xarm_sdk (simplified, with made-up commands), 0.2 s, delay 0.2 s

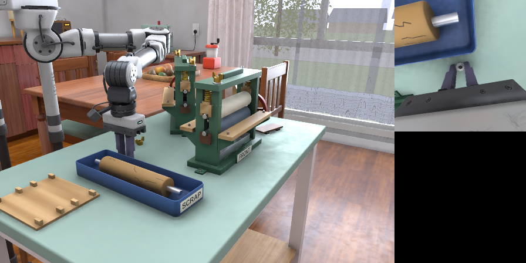R 567 -130 864, 0 0 -100, -96 29 0, 20. Base. Camera 965 -887 1229, -24 91 -33, 97 26 1
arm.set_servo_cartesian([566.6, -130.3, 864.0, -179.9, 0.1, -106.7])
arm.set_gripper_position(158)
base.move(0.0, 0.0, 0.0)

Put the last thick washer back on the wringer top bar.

arm.set_servo_cartesian([580.7, -117.7, 897.2, -179.9, 0.1, -106.8])
arm.set_gripper_position(3)
